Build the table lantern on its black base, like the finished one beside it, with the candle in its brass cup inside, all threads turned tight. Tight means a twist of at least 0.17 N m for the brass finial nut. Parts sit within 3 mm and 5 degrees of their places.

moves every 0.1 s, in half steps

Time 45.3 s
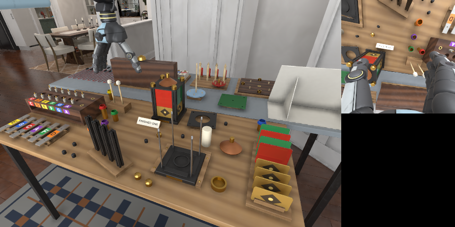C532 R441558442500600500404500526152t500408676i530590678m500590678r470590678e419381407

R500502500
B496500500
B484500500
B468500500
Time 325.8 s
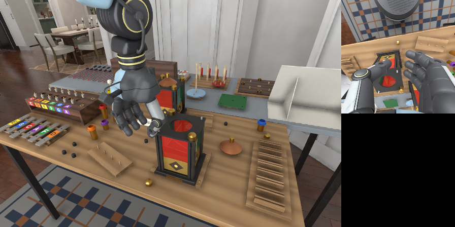C532 R478573352500600506418497557034t500471676i530527678m500528678r470527678e415430285

R484606500500466500500
R492628501
R500634498
R502632498
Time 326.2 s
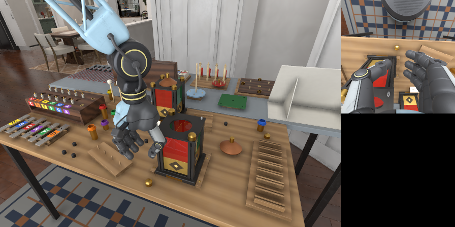C532 R475597352499600505408497539034t500470676i530527678m500528678r470527678e417437308

R500624498e554548597
R502600498502500500500e553542571
R502576498
R500542500
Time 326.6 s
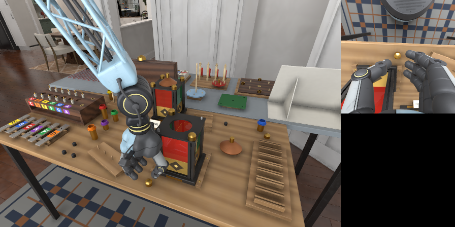C532 R476617351499600505408497539034t500470676i530527678m500528678r470527678e428446325

R500518500
hold
hold
R500520500
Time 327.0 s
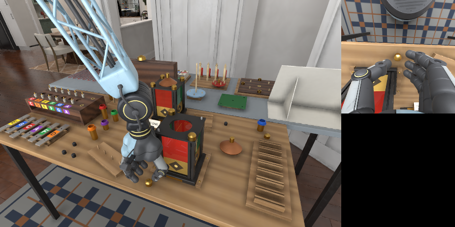C532 R476620351499600506408497539034t500470676i530527678m500528678r470527678e430447326

R500538500
R502548500
R502540500
R500524498
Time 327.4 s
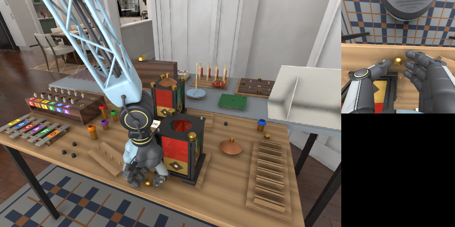C532 R476627351499600506408497539034t500470676i530527678m500528678r470527678e437451330

hold
hold
R500504500
R500506500
hold
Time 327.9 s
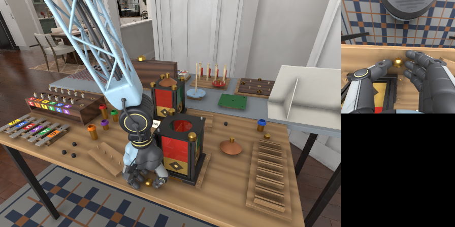C532 R476628351499600506408497539034t500471676i530527678m500528678r470527678e438452330

hold
Rt500501500i500498500m500499500r500499500
Rt500505500i500495500m500495500r500495500
Rt500508500i500492500m500492500r500492500
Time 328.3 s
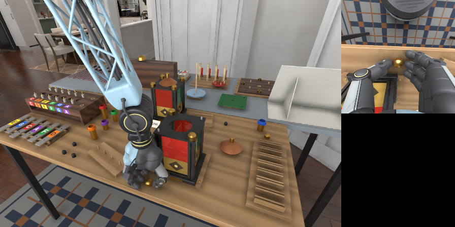C532 R476628351499600506408497539032t500471676i530525678m500527678r470526678e438452330

Rt500510500i500495500m500490500r500496500
Rt500504500i500495500m500496500r500495500
Rt500500499i500499500m500500499r500500501
Rt500510496i500495498m500495497r500495498
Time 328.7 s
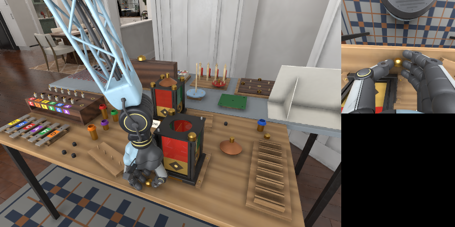C532 R476628351499600506408497539022t500476676i530519678m500522678r470520678e438452330

Rt500521491i500490496m500489496r500490496
Rt500528488i500487495m500484495r500486495
Rt500523489m500482494r500490496
Rt500520491i500494498m500476492r500494498
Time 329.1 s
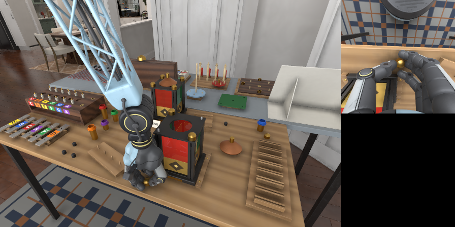C532 R476628351499600506408496539017t500487672i530508673m500527679r470508673e439452330

Rt500515493m500472490r500497499
Rt500513495r500499500
Rt500512496i500500501
R500490500t500511496i500501501m500473491r500501501
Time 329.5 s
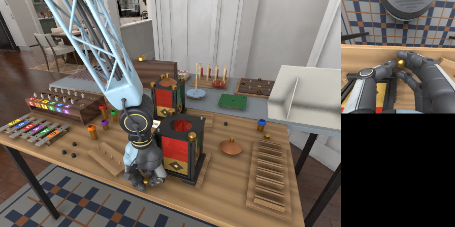C532 R476628351498600506408496539017t500486672i530505673m500527679r470505673e439452330

R500460500t500511496
R500424500t500510496m500476492r500501501
R498398500t500509497i500502501m500479493r500502501
R500384500t500507498i500503502m500483495r500503502
